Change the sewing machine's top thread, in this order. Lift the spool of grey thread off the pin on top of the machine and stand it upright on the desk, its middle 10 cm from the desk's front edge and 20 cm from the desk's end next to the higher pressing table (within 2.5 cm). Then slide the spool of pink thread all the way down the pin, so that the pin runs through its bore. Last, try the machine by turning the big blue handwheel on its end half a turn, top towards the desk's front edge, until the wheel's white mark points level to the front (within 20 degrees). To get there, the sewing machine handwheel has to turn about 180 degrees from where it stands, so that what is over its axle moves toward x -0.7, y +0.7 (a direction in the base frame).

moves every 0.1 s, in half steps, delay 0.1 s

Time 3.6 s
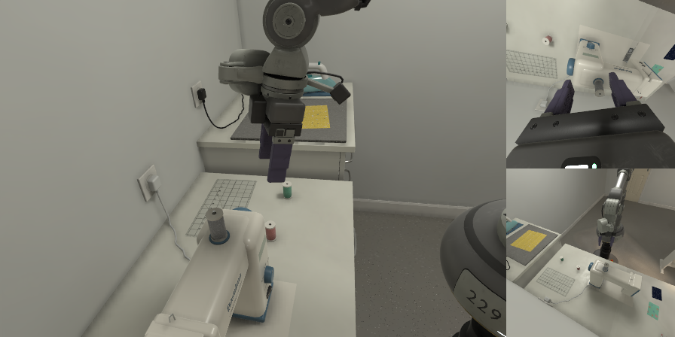C532 R497573355479598499513502401066e586481342

R379574468497528520500
R394588474498520515500
R420596486
R443594493499506506500
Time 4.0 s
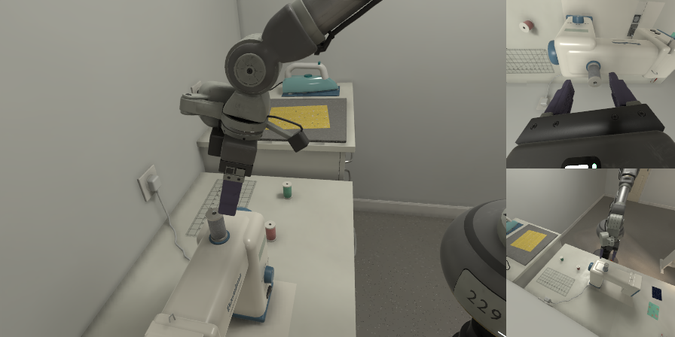C532 R478584350470595502496501400066e571489339

R463578499
R478560501
R487536502
hold
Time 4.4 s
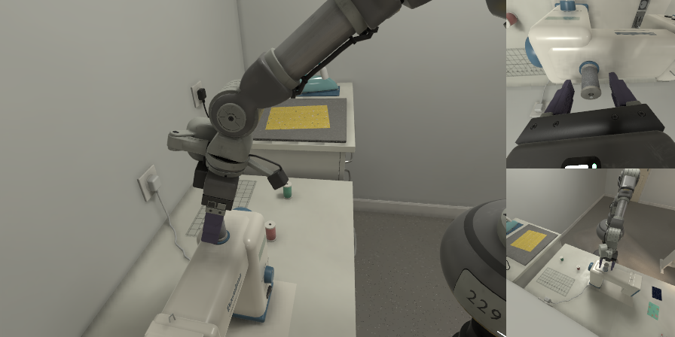C532 R471597349468595502494500400066e561496338

hold
hold
R500500500
hold
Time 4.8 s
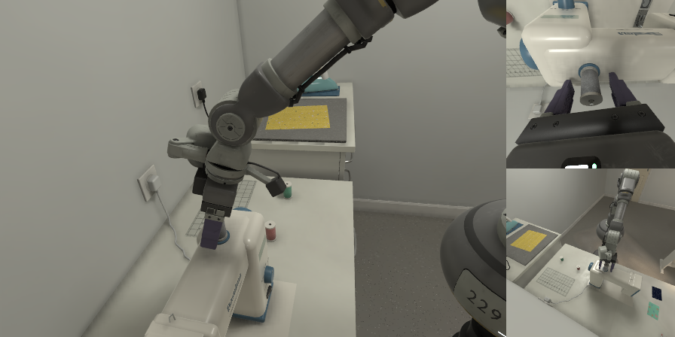C532 R470599349468595502494500400066e560498338

hold
R503500499500500500478
R506500499500500500460
R506500499500500500460
R503498499500500500460
R502498501500500500474
R500498500
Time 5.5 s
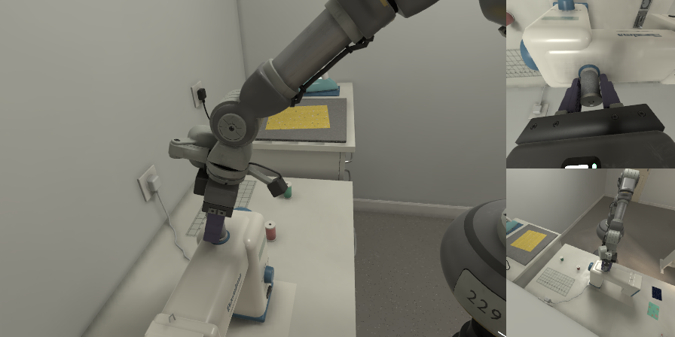C532 R471599349468595502494500400033e560497338

hold
hold
R500488500
R500474500
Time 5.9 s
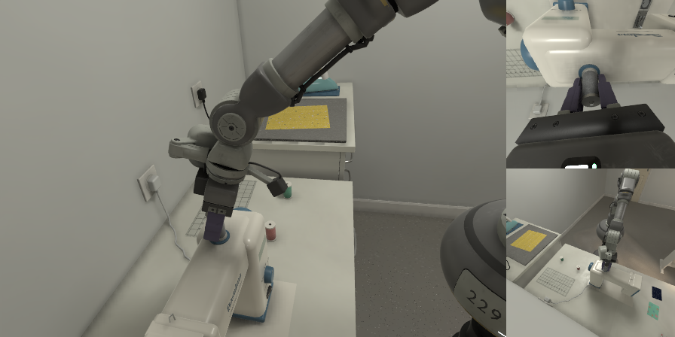C532 R471599349468595502494500400030e560497338

R500452500
R501432498
R501412498
R505402503
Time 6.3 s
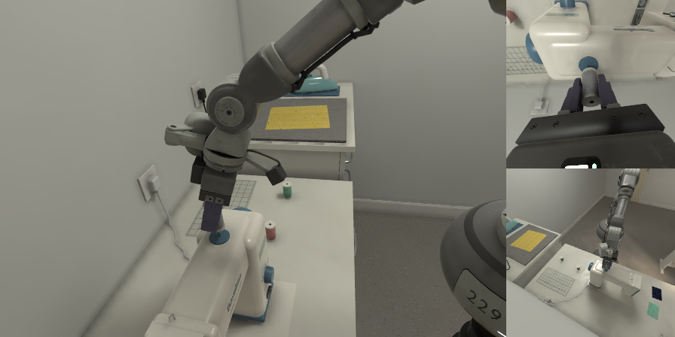C532 R470592349468595502494500400030e562495338

R519404523500506500500
R537420546500514500500
R559462576500520500500
R575502595501522498500
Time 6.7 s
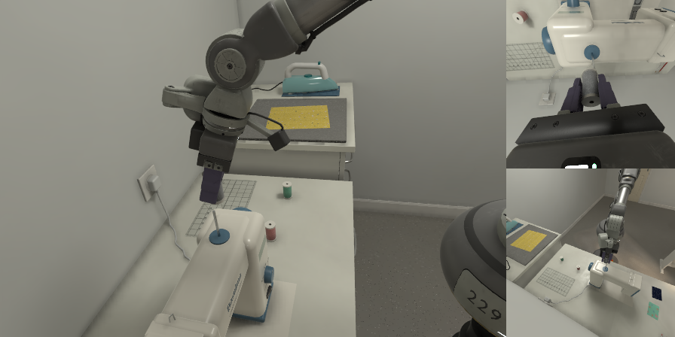C532 R473578353467594503490500401030e569490339

R584536608501524498500
R589554611501524498500
R588566608500526500500
R587572607500528500500
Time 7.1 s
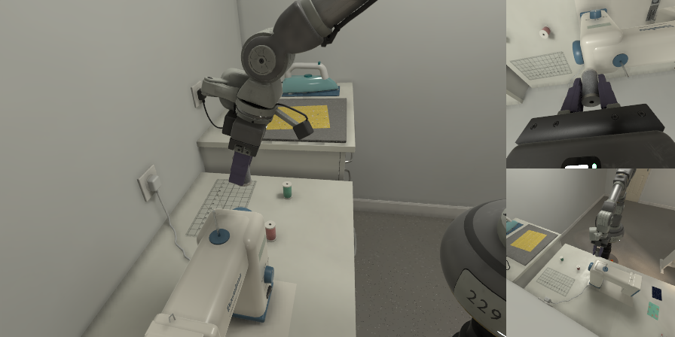C532 R486583369468595507478500402030e575486343

R582582604500530500500
R579588600501530498500
R579594598501530498500
R578596595501530498500
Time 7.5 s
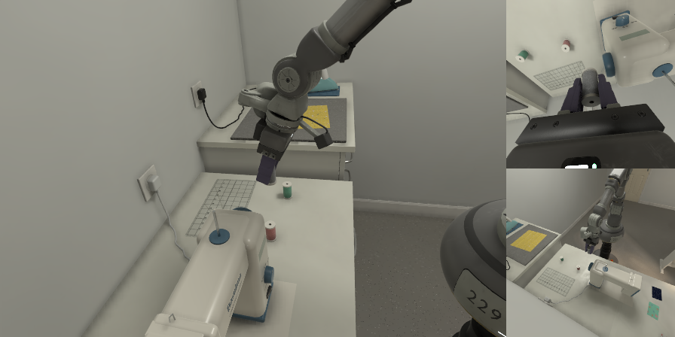C532 R498595385470595512463500407030e576486348

R578596595500530500500
R578596595500530500500
R578596595500528500500
R578598595501528498500
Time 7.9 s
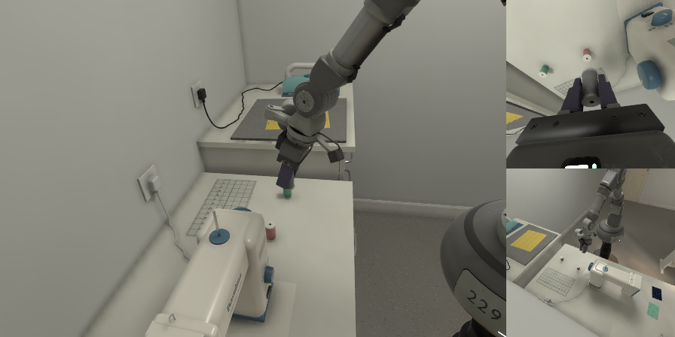C532 R510610399472595516449500414030e572490357

R578598595503528499500
R576598594500526500500
R576596594500524500500
R576596594500524500500
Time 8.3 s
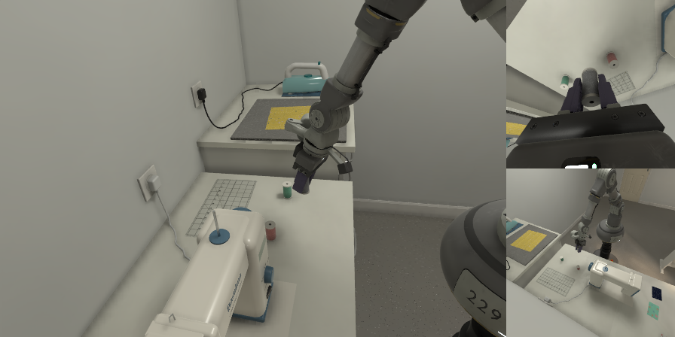C532 R521626414475595520437500422030e569497371

R572598589502522501500
R567602579502520501500
R553602563
R537598544500508500500
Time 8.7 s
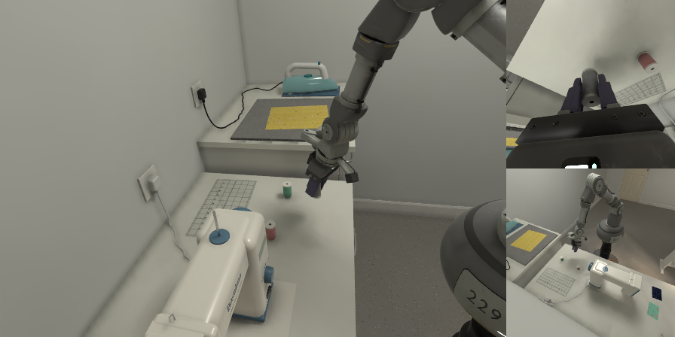C532 R532641428478595523428500430030e570507388

R522582525
R512564512
R507540504
hold
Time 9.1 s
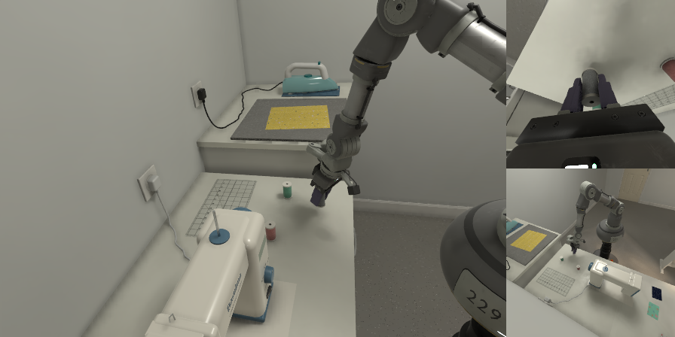C532 R536654432478595524427500432030e570518399

hold
hold
hold
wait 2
R499514502
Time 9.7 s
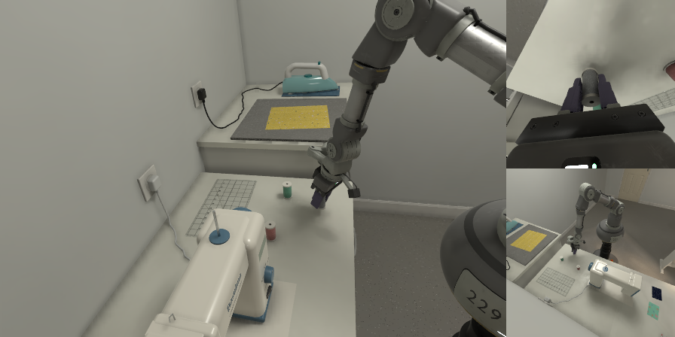C532 R536656432478595524427500432030e570520400

R499530502
R499538502
R499538502
R500532500
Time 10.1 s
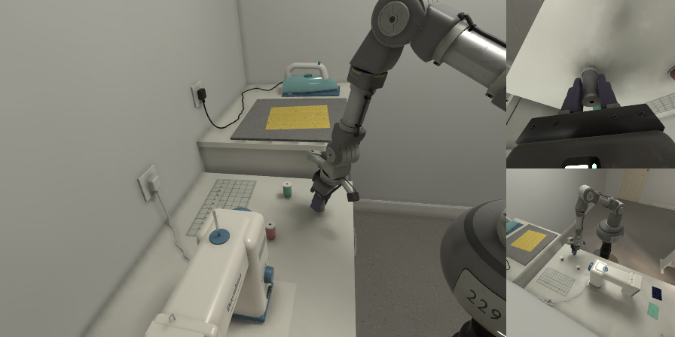C532 R536660433478595524427500432030e569523402

R500524500
R500516500
hold
hold
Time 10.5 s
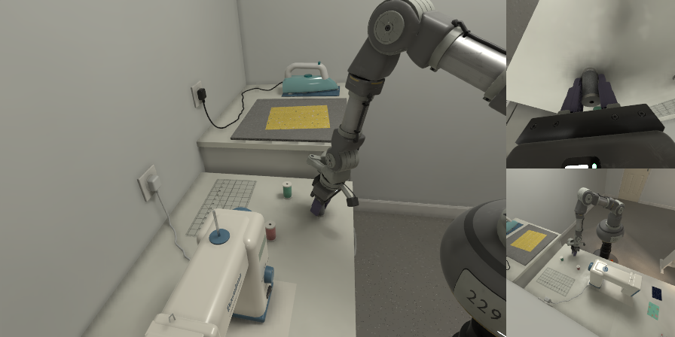C532 R536663433478595524427500432030e568527403

hold
R500500500500500500500
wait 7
R500500500500500500532
hold
hold
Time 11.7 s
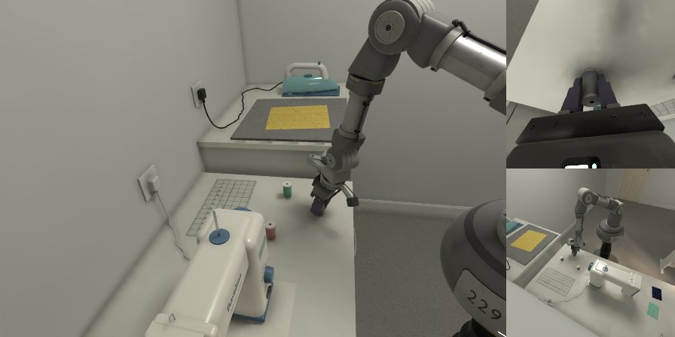C532 R536663433478595524427500432030e568527404

hold
hold
hold
hold
R505486496
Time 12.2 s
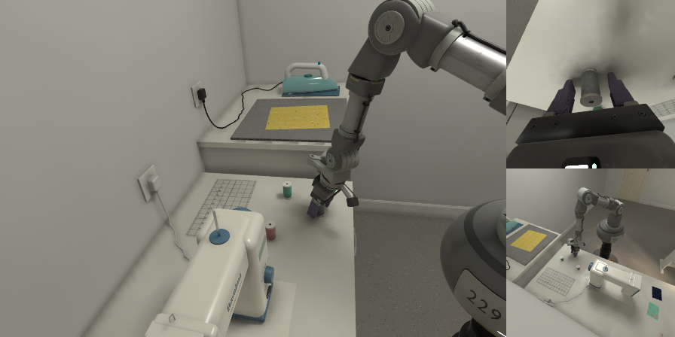C532 R536663433478595524427500432062e568527404

R511466490
R513436482
R515406472
R492402460500496500500
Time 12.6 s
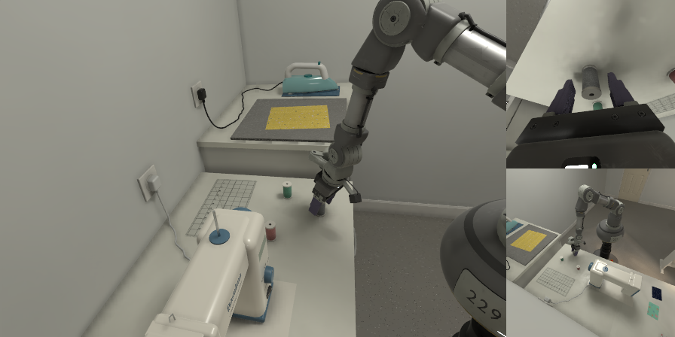C532 R537658431478595524427500432062e570523402

R454418448500488500500
R416448441500480500500
R388472438500472500500
R376488435500468500500
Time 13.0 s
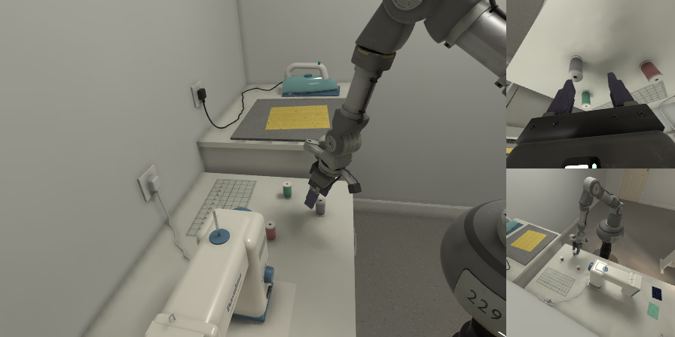C532 R530646424476594522431500427062e569512392

R371496435502466501500
R377502433502468501500
R387506435502472501500
R410506444500480500500
